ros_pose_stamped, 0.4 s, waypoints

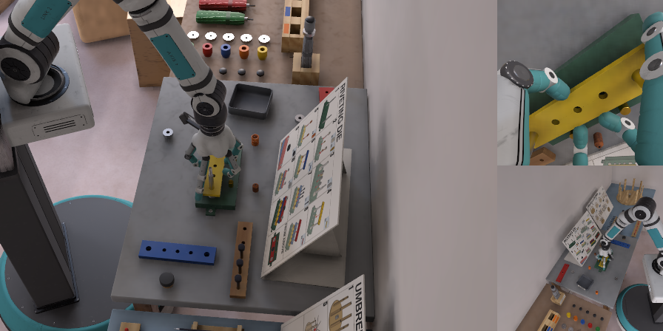R 431 -219 41, 2 -3 -100, 92 -40 3, 45, tips 0 -31 133, 98 -33 141, 17 25 133, -17 25 133, -97 -33 141. Base. Camera 191 -1216 1346, 19 59 -79, 95 -31 0
pose: {position: {x: 0.4311, y: -0.2191, z: 0.0413}, orientation: {x: 0.837, y: 0.548, z: 0.002, w: 0.018}}
gripper: {position: 0.0452}
thumb: {thumb_x: 0.0000, thumb_y: -0.0313, thumb_z: 0.1329}
index: {index_x: 0.0981, index_y: -0.0329, index_z: 0.1405}
middle: {middle_x: 0.0173, middle_y: 0.0247, middle_z: 0.1331}
ring: {ring_x: -0.0174, ring_y: 0.0247, ring_z: 0.1329}
little: {little_x: -0.0970, little_y: -0.0332, little_z: 0.1413}
base: {forward: 0.0000, left: 0.0000, turn_left: 0.000}

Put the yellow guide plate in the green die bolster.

pose: {position: {x: 0.4308, y: -0.2191, z: 0.0404}, orientation: {x: 0.837, y: 0.547, z: 0.001, w: 0.017}}
gripper: {position: 0.0491}
thumb: {thumb_x: 0.0000, thumb_y: -0.0332, thumb_z: 0.1347}
index: {index_x: 0.0971, index_y: -0.0329, index_z: 0.1406}
middle: {middle_x: 0.0193, middle_y: 0.0266, middle_z: 0.1331}
ring: {ring_x: -0.0190, ring_y: 0.0262, ring_z: 0.1330}
little: {little_x: -0.0952, little_y: -0.0323, little_z: 0.1423}
